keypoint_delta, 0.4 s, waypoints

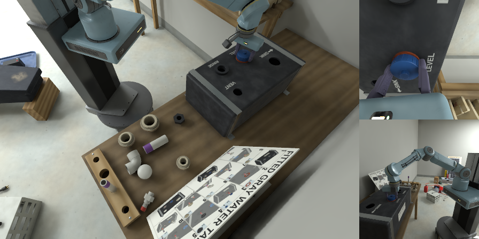R 240 542 650, 0 100 0, -78 0 63, 53. Camera 729, 0 86 51, 100 1 0

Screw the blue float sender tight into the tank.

R502499501508500493489500508
